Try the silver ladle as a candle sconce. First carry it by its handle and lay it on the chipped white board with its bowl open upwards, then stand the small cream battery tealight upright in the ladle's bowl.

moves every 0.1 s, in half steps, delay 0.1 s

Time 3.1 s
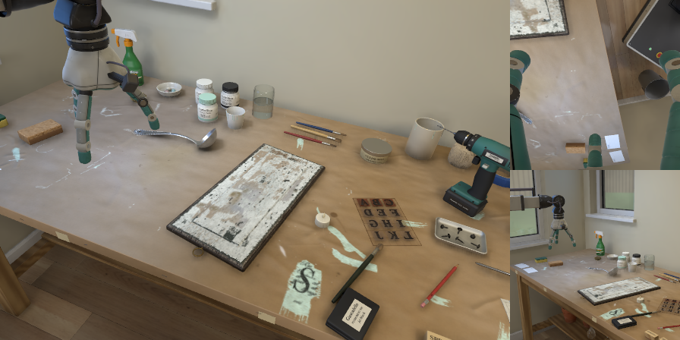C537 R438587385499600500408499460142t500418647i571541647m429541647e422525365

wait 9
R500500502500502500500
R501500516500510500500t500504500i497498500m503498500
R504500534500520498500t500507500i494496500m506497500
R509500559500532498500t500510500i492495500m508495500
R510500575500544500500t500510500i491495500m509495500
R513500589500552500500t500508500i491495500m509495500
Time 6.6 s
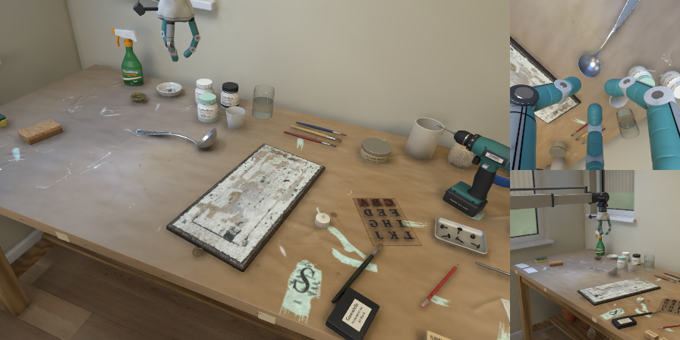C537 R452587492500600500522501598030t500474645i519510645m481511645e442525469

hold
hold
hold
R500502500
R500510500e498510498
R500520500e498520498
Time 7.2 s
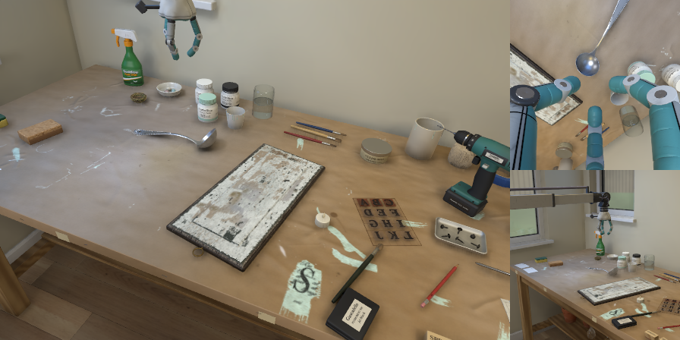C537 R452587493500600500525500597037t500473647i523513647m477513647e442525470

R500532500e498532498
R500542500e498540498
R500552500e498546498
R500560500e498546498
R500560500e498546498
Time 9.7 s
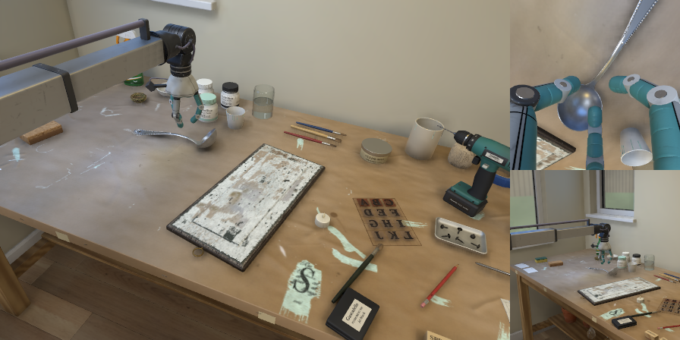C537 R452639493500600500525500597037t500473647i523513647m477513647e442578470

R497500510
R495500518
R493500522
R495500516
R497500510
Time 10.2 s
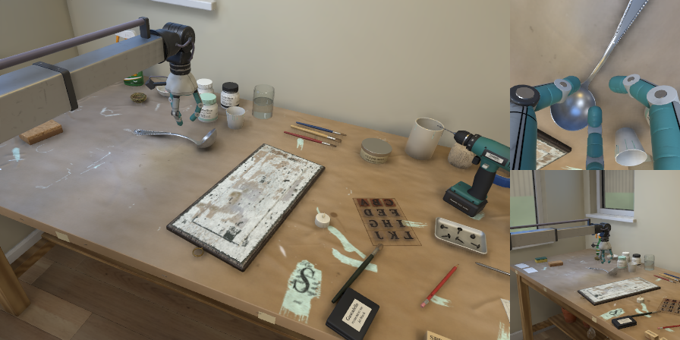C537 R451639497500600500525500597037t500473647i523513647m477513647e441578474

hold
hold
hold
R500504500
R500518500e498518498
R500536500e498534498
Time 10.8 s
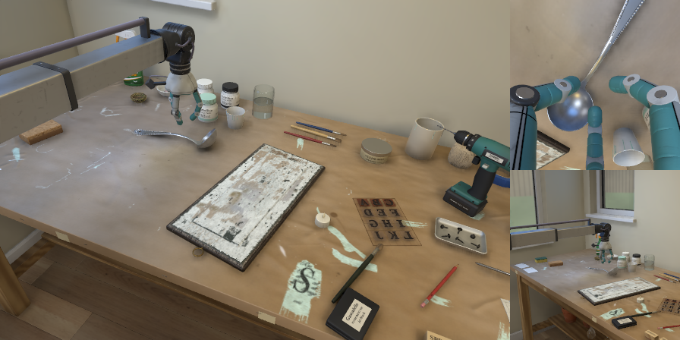C537 R451641497500600500525500597037t500473647i523513647m477513647e441579474

R500550500e498544498
R500556500e498548498
R500556500e498546498
R500552500e498546498
R500540500e498540498
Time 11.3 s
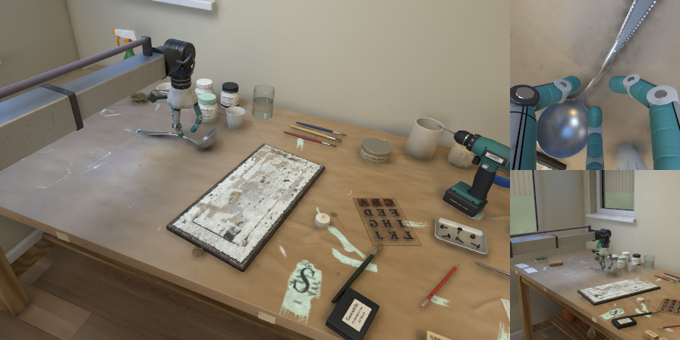C537 R451653497500600500525500597037t500473647i523513647m477513647e441592474

R500522500e498522498
hold
hold
Rt500502500i498499500m502499500
Rt500505500i496498500m505497500
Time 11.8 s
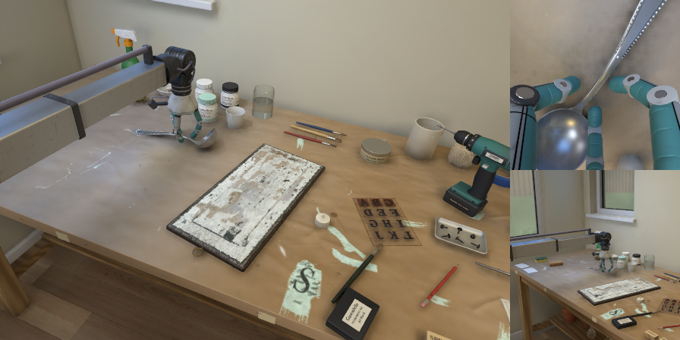C537 R451656497500600500525500597037t500473647i523513647m477513647e441595474

Rt500505500i496497500
Rt500505500i496497500m505497500
Rt500505500i495497500m505497500
Rt500505500i495498500m505497500
Rt500505500i495498500m505497500
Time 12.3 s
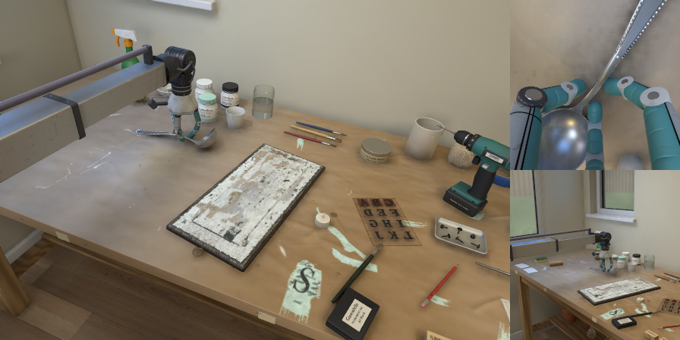C537 R451656497500600500525500597020t500482647i516509647m485509647e441595474

Rt500505500i495497500m505497500
Rt500505500i495497500m505497500
Rt500500499i495497500m501499500
Rt500499499i495497499m500500499
Ri494496499
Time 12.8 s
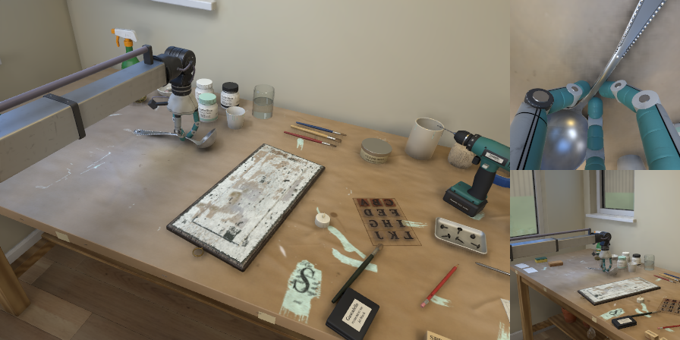C537 R451656497500600500525500597012t500484647i510506647m488507647e441595474

Ri494496499
Rt500504498i495496497m505497497
Rt500513494i487491490m515491491
Rt500520489i480487482m523486484
Rt500521488i479486481m522487483
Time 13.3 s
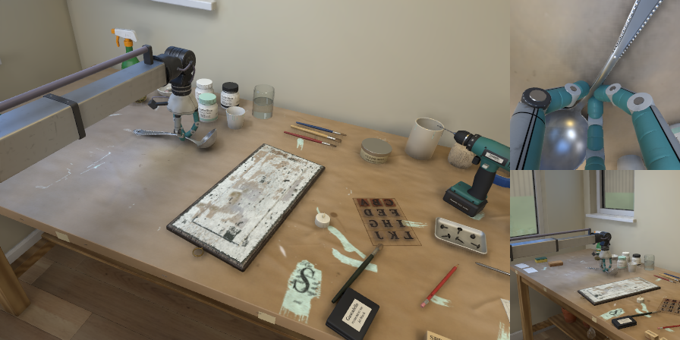C537 R451656497500600500525500597003t500485646i505504645m494504644e441595474

Ri480486483m521487484
Rt500520489i478486482
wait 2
R500494498
R500482498e498482498
R500464500e498466498
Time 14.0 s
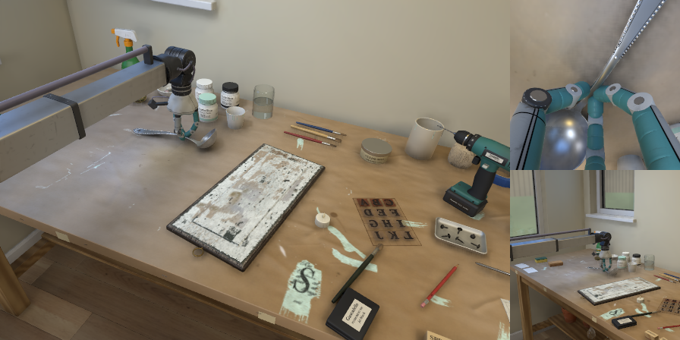C537 R451655497500600500525500597001t500485646i503504644m496504643e441593474

R500450500m518488486e498456500
R500444500e498452498
R500446500e498454498
R500454500e498454498
R498468500e498470498
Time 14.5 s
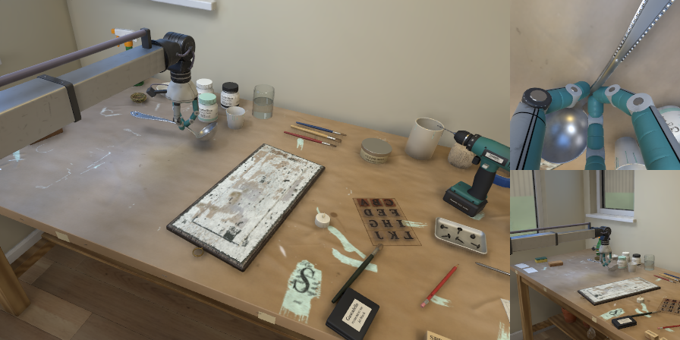C537 R451644497500600500525500597001t500485646i503504644m496504643e441581474

hold
R500500500
hold
hold
hold
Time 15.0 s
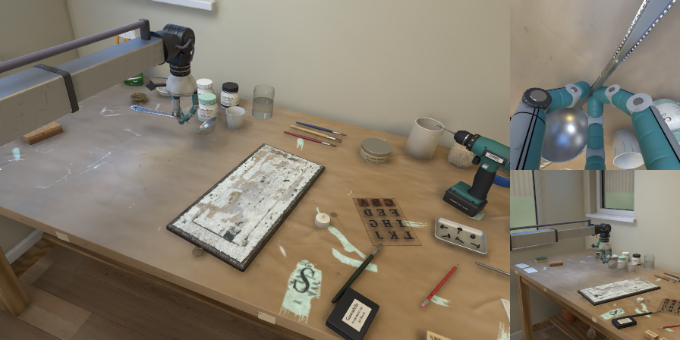C537 R451641497500600500525500597001t500485646i503504644m496504643e441579474

R511500491500494500500
R521500479500488500500
R536500466500478500500
R547500457500472500500
R555500447500466500500
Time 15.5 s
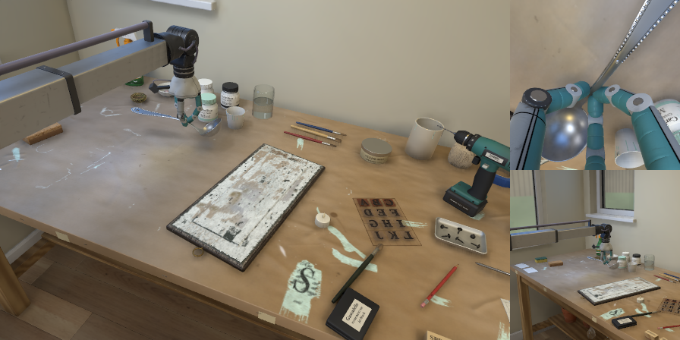C537 R455641493500600500517500599001t500485646i503504645m495503643e445579470

R559500443500462498500
R562500442500460498500
R564500440498462500500
R564500440498462500500
R564500442500462500500
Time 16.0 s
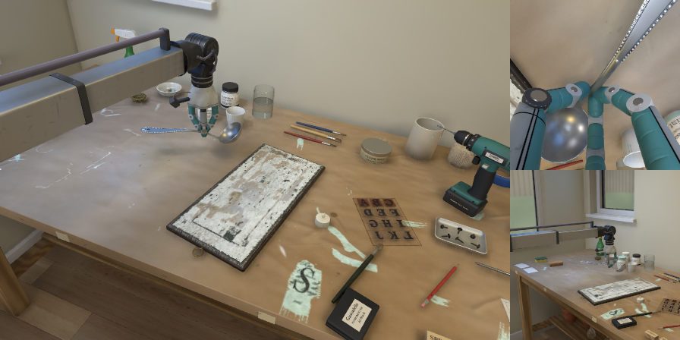C537 R470641479500600500484500599001t500485646i503504645m495503643e458579457

R562500442500460500500
R564500442498460500500
R564500442498462500500
R564500442500462500500
R564500440500460498500
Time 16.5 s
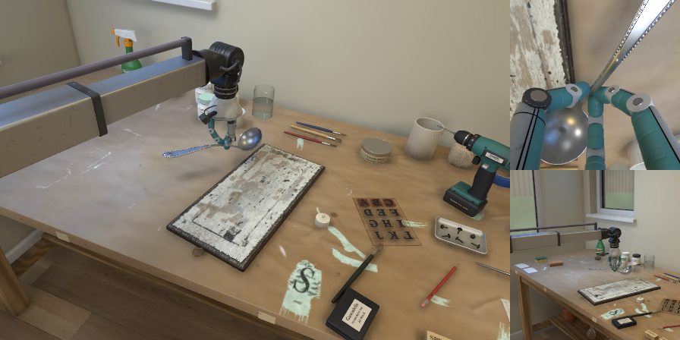C537 R489641462500600500448500585001t500485646i503504645m495503643e476579440

R562500442500460498500
R562500442498462500500
R562500442498462500500
R555500447500466500500
R547500455500472500500
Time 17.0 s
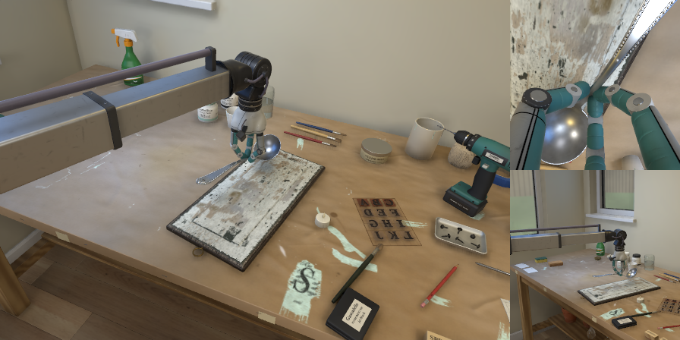C537 R505641446500600500421500562001t500485646i503504645m496503643e490579426

R534500468500478500500
R523500479500486500500
R511500491500492498500
hold
hold
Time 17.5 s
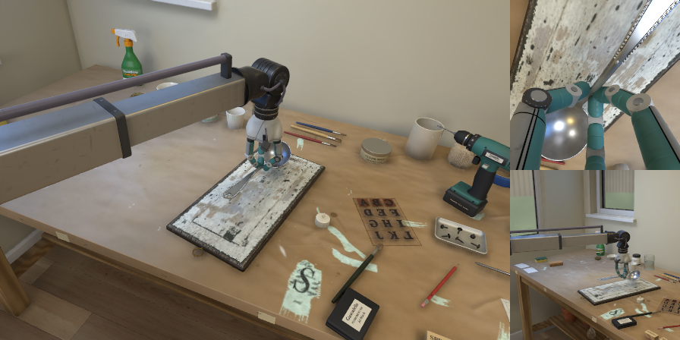C537 R512641440500600500413500550001t500485646i503504645m495503643e495579422

R500502500
R500510500e502512500
R500526500e502526500
R500540500e502540500
R500546500e502546500
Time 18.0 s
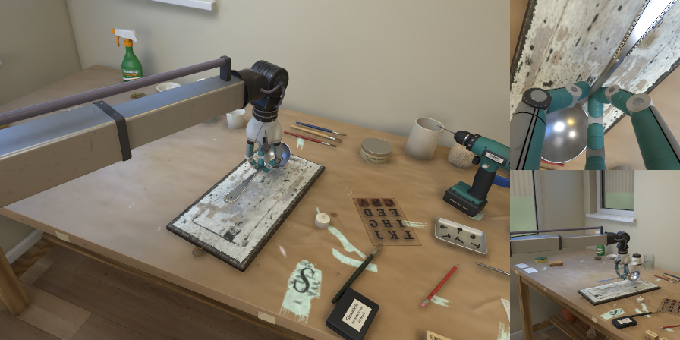C537 R512644440501600500413500549001t500485646i503504645m495503643e494584422

R500538500e502540500
R500522500e502524500
R498508500500500502500t500515492
hold
hold
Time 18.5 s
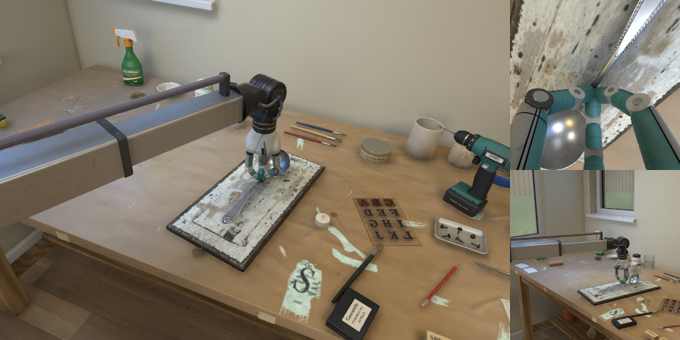C537 R512650440501600500413501550000t500490643i503503644m495500642e495589422

hold
Rt500511494i484489486m516494489
Rt500502499i497496495m504501498
Rt500491503i511505501m491509503
R498506502t500488504i515507503m487511505
Rt500486505m485511506
Rt500484507m487509505
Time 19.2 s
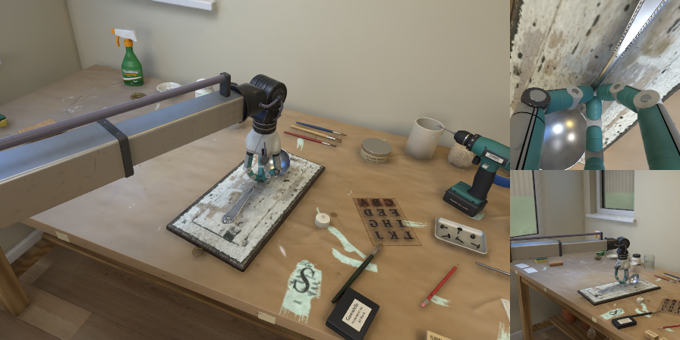C537 R512651440501600500413501550012t500489641i514508646m487507644e495590422

Rt500483508m496503502
Rt500481508m500500501
Rt500480509m502499500
R502504500t500479509m501499499
Rt500477509
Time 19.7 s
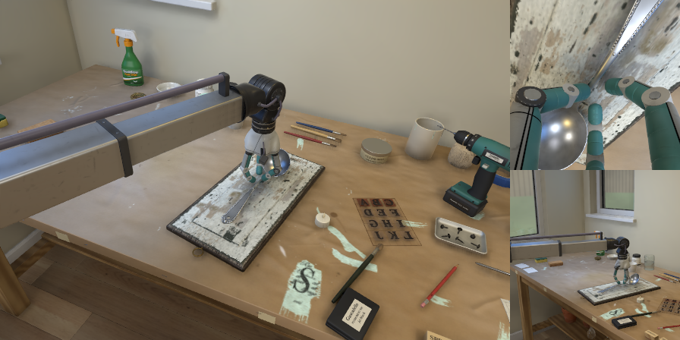C537 R511651440501600500413501549023t500485642i518511647m481512647e494590422

Rt500476510
Rt500475510
R504500500t500473510
R504488498t500473509e504482494
R506472498t500473508e506466494
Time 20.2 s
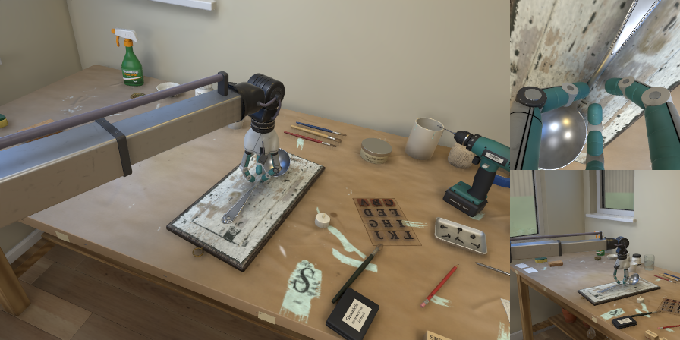C537 R511650441501600500413501549025t500481645i518511647m481511646e494588422

R504452498t500495501e506456496
R498438500t500514496e502452500
R500438500t500518495e500452500
R500440500e500454500
R500442500e500454500
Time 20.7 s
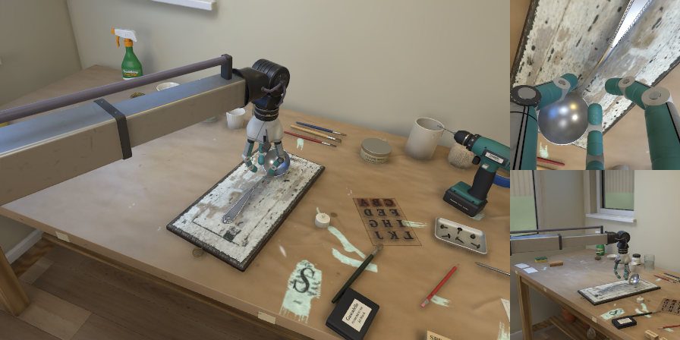C537 R512639440500600500413500549030t500475648i519511647m481511646e495576422

R500454500e500456500
Rt500501500
hold
R500502500
hold
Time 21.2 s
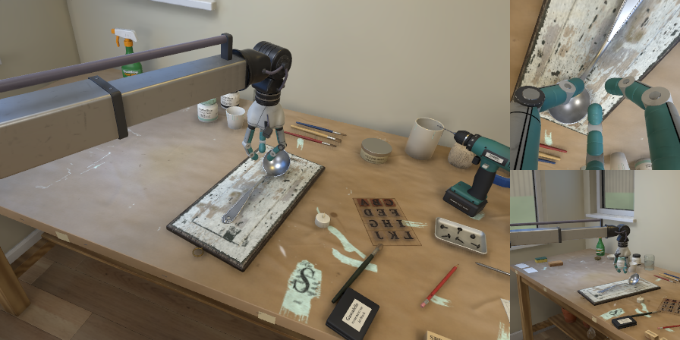C537 R512632440500600500413500549028t500478647i519511647m481511646e495570422

hold
R515500489500498500500
R531500476500494500500
R551500459500490500500
R563500448500488500500
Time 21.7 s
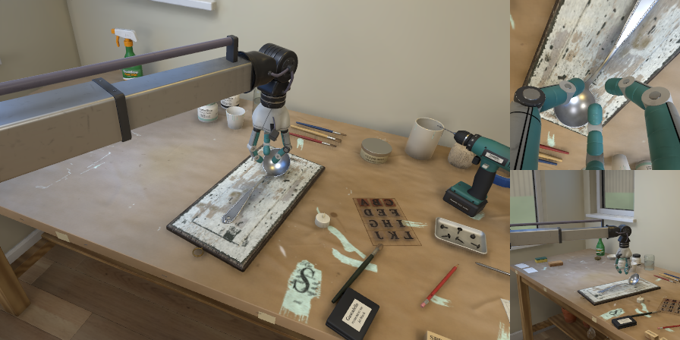C537 R518632436500600500411500546028t500478647i519511647m481511646e500570418

R576500436500486500500
R584500429500484500500
R588500427500482500500
R586500429500482500500
R578500436500484500500
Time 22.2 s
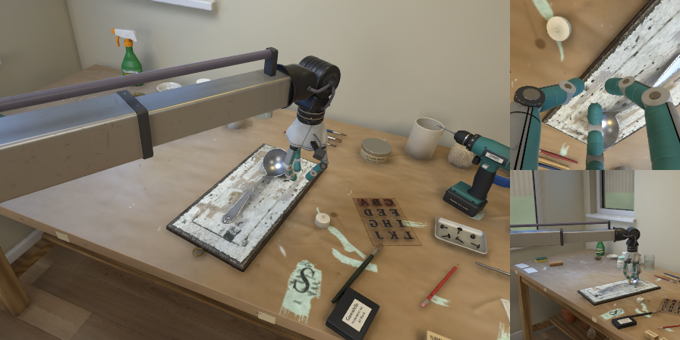C537 R537632420500600500406499534028t500478647i519511647m481511646e516570405

R565500446498488498500
R548500461498490498500
R532500474
R515500485500496500500
hold
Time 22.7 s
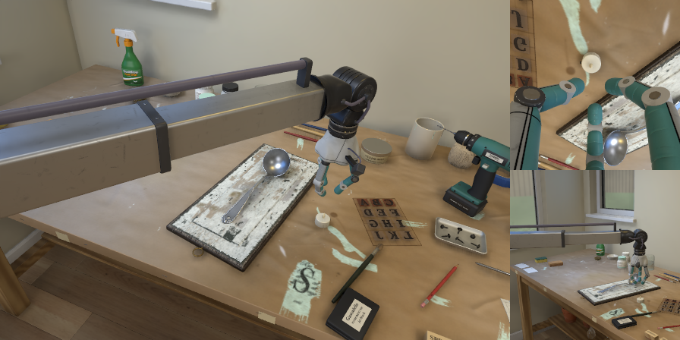C537 R551632408500600500403500525028t500478647i519511647m481511646e530570394

hold
R500500502
hold
hold
R504500504
R508500508
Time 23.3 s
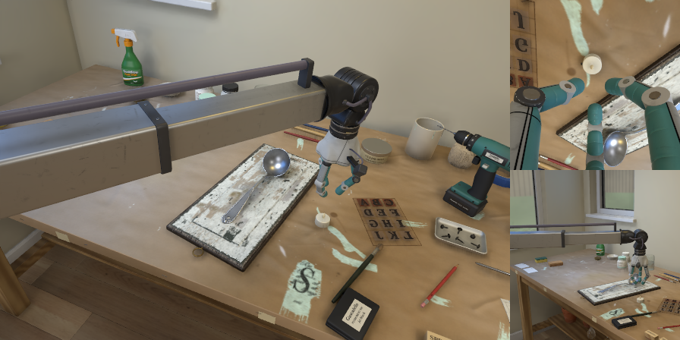C537 R551632408500600500403500525028t500478647i519511647m481511646e531570394

R508500508
hold
hold
hold
R500504500
R500516500e498516500
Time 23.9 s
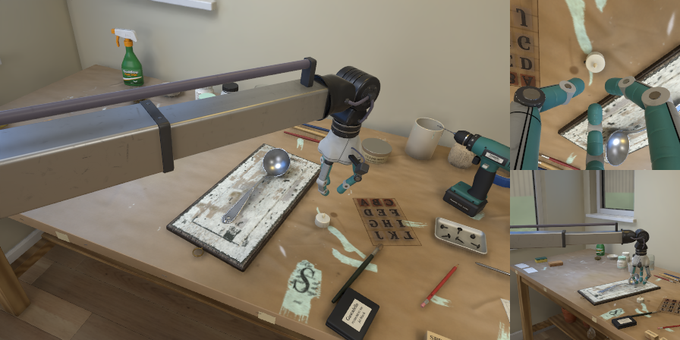C537 R552632410500600500403500525028t500478647i519511647m481511646e532570395

R500532500e498532500
R500548500e498542500
R498558500e498546498
R498558500e498546498
R500558500e498546500
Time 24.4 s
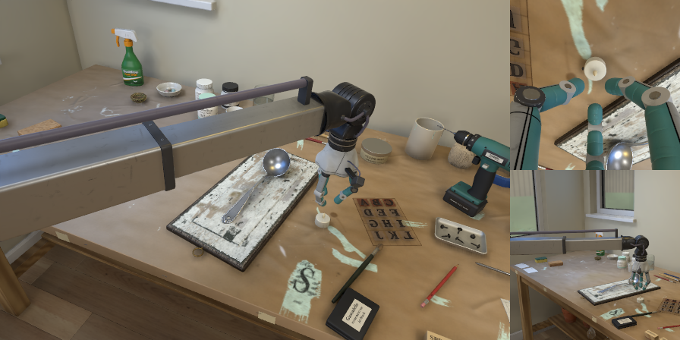C537 R552643409500600500403500525028t500478647i519511647m481511646e531581395

R500558500e500546500
R500556500e498546500
R500546500e498546500
R500528500e498528500
hold
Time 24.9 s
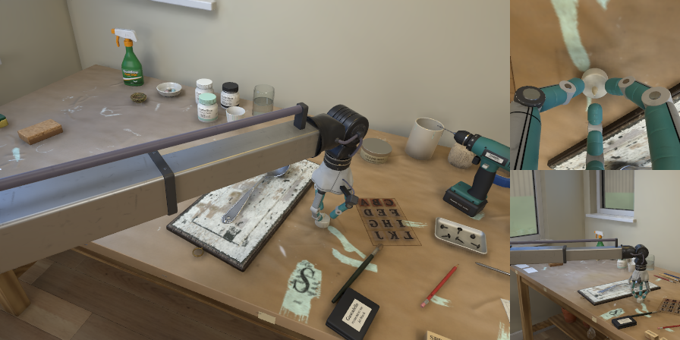C537 R552654410500600500403500525028t500478647i519511647m481511646e531592395

hold
hold
hold
Rt500503500i498499500m502499500
Rt500505500i495497500m504498500
Rt500505500
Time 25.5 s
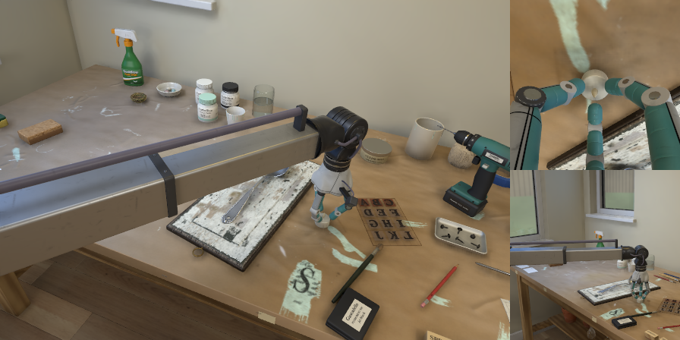C537 R552654410500600500403500525025t500480647i518510647m482511646e531592395

Rt500505500i495497500m504498500
Rt500505500i495497500m504498500
Rt500505500i495497500m504497500
Rt500505500i495497500m504497500
Rt500505500i495497500m504497500
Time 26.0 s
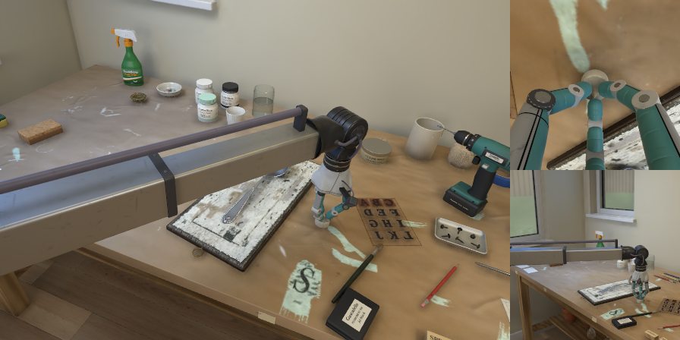C537 R552654410500600500403500525008t500489647i510506647m488507647e531592395

Rt500505500i495497500m505498500
Rt500500499i499499499m505498500
Rt500502499i497498498m501500499
Rt500506497i493496496m504497497
Rt500507497i491495495m505497496
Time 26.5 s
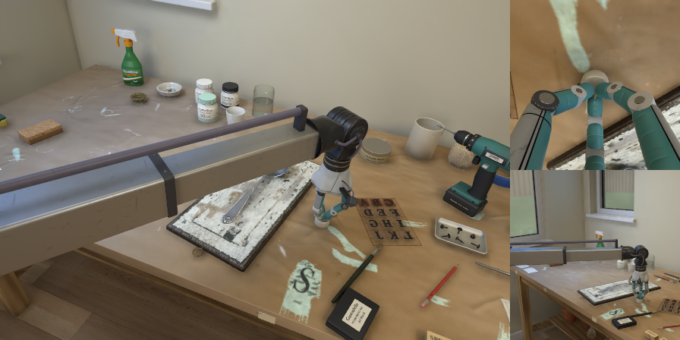C537 R552654410500600500403500525003t500491647i508505647m491505647e531592395

Ri492495496m506496497
hold
hold
R500498500
R500490500e498490500
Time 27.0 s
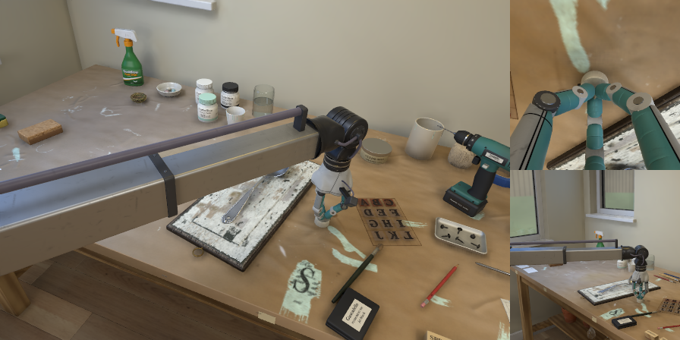C537 R552654410500600500403500525002t500491647i507505647m491505647e531592395

R500474500e498476500
R500458500e498462500
R500446500e498454500
R500438500e498454500
R500440500e498454498
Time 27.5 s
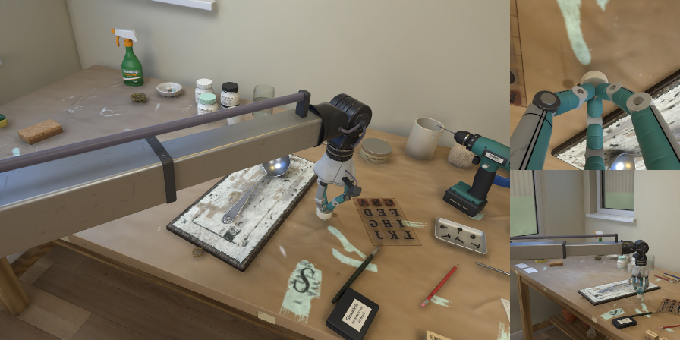C537 R552644410500600500403500525002t500491647i507505647m491505647e531582395

R500440500e498454498
R500442500e498454498
R500440500e498454498
R500440500e498454498
R500446500e498454498
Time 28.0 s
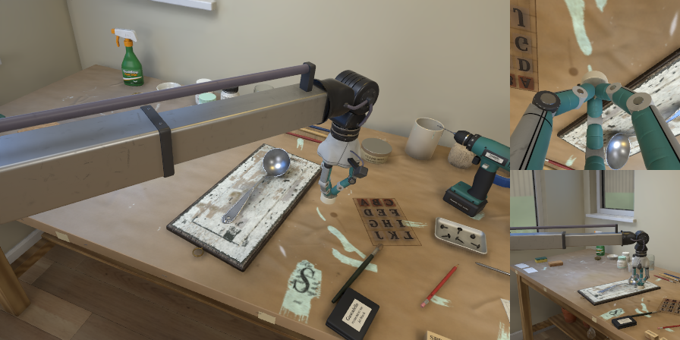C537 R552631410500600500403500525002t500491647i507505647m491505647e532570395

R498460500e498460498
R498478500e498478498
hold
hold
R491500514500498500500t500505498i494494496m507497496
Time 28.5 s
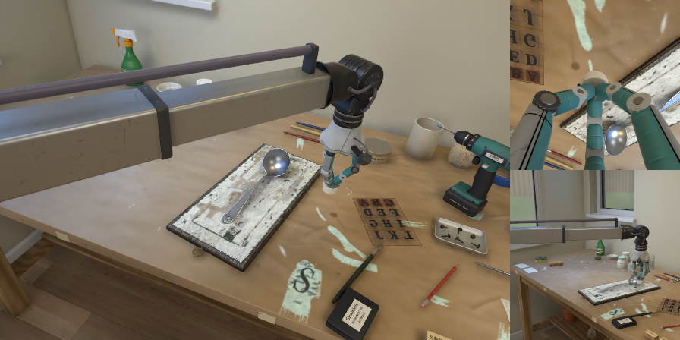C537 R552626410500600500403500525002t500491647i507505647m491505647e531565395

R480500527500496500500
R469500544500494500500
R461500556500492500500
R452500569500492498500
R447500575502490498500
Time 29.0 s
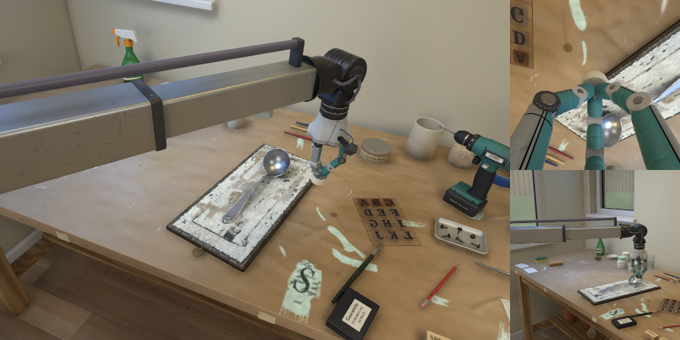C537 R544626422500600500402500519002t500491647i507504647m492505646e524565406

R445500577502490498500
R447500577502490498500
R445500579502490498500
R447500577504490496500
R452500569504490496500
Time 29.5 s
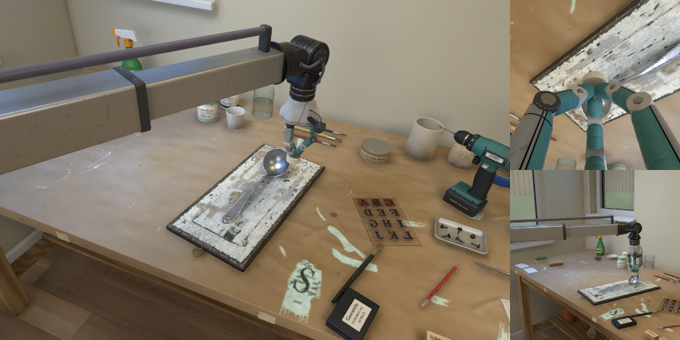C537 R530626442503600502401502510002t500491647i507504647m492505646e510565423

R459500558504492496500
R470500540502494498500t500506497i493496496m505497497
R478500529502496498500
R491498514
R498498504
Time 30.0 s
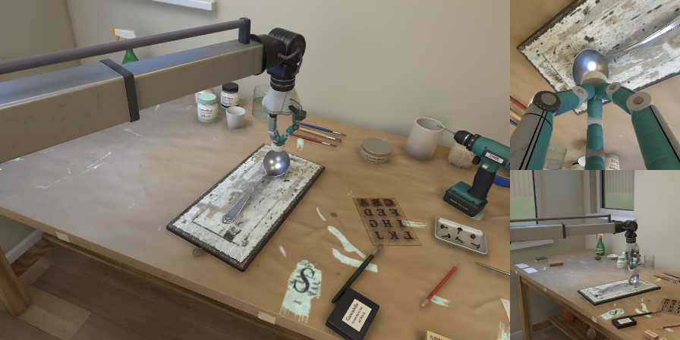C537 R522626452505600504400505505002t500491647i507504647m491505646e503565431

hold
hold
R500504500
R500516500e500516500
R500532500e500532500
R500548500e502542500
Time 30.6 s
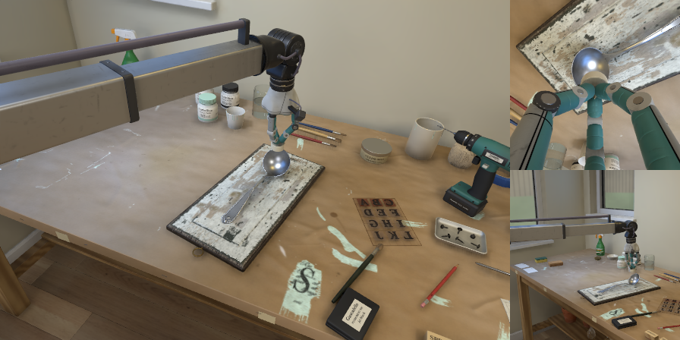C537 R523628452505600505400504505002t500491647i507504647m491505646e502568431

R500558500e502546500
R500558500e502546500
R500558500e500546500
R500558500e500546500
R500552500e500546500
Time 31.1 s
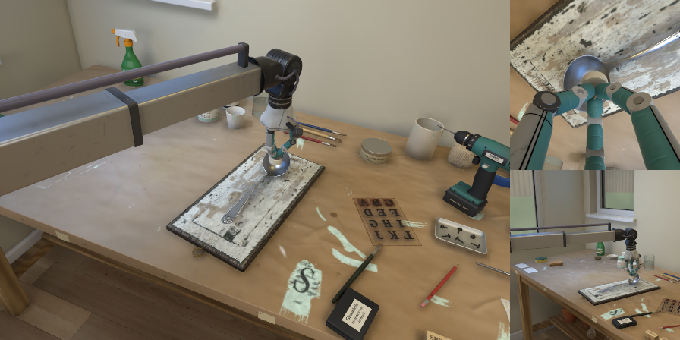C537 R523639452504600504400504505002t500491647i507504647m491505646e503578431

R498540500e498540498
hold
hold
Ri493495496m506496496
hold
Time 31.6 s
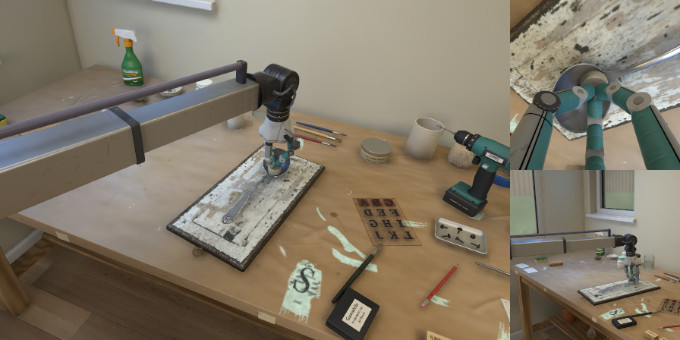C537 R522647452505600505400504505002t500491647i507504647m491505646e502585431

hold
Rt500504498i495497497m504497498
Rt500501499i499499499m501499499
Rt500499500i501500500m500501500
Rm499500500
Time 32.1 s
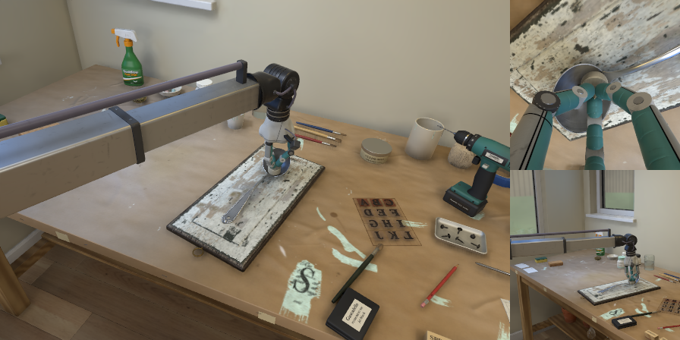C537 R522647452505600505400504505003t500490647i508505647m490505646e502585431

Rt500499500i501500500m499500500
Rt500499500i501501500m499500500
Rt500496500i503502500m497502500
Rt500496500i505503500m496503500
Ri504502499
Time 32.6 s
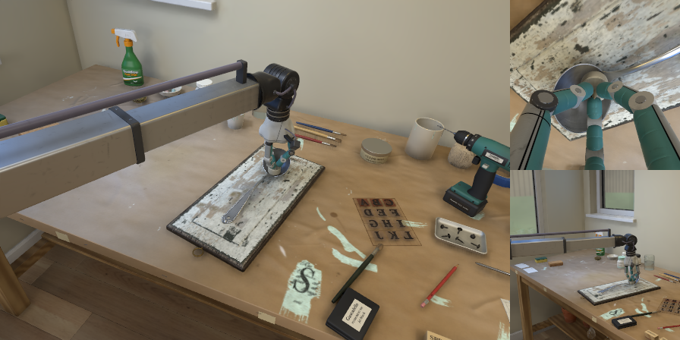C537 R522647452505600505400504505009t500487647i510506647m488506646e502585431

hold
Rm500500501
R500500500m501499500
Rm502499500
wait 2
R500498500
R500490500e502490500
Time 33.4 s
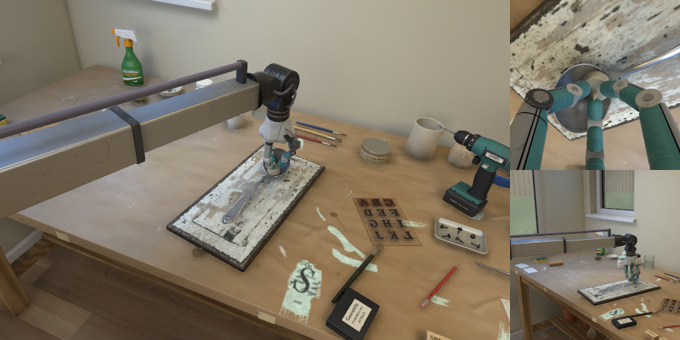C537 R522647452505600504400504505014t500485647i513508647m487507647e502585431

R500476500e502476500
R500460500e500464500
R500446500e500454498
R500440500e500452498
R500442500e500454498
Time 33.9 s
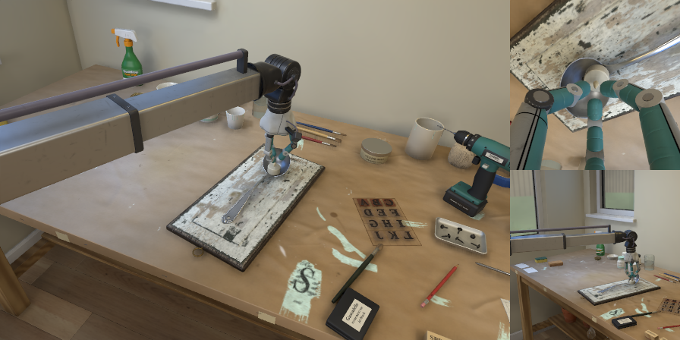C537 R522638452505600505400505505014t500485647i513508647m487507647e502576431

R500440500e500454498
R500440500e500454500
R500442500e500454500
R500446500e500454500
R500458500e502458500
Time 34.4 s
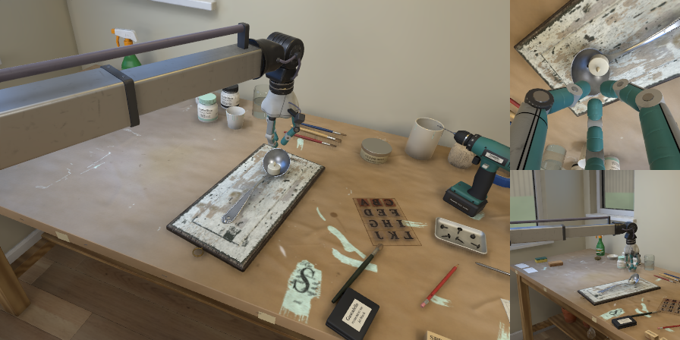C537 R523626452505600505400505505014t500485647i513508647m487507647e502563431

hold
hold
R500502500
hold
hold
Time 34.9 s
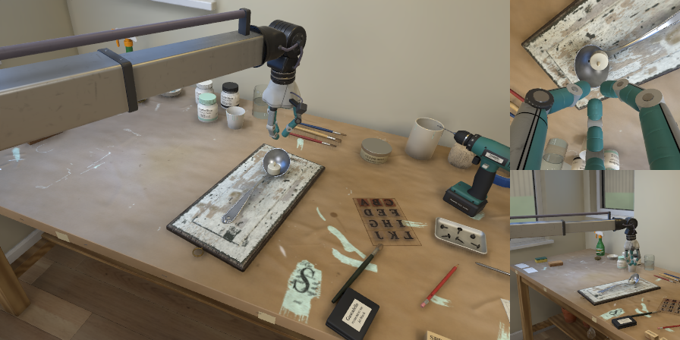C537 R523622452505600505400504505014t500485647i513508647m487507647e502561431

R491500489496500506500t500497500i502501500m497502500
R479500479491500510500t500494500i505503500m494503500
R466498466492500508500t500491500i508504500m492505500
R456498457t500490499i509505500m491506500
R453498455t500489499i510506500m490506500
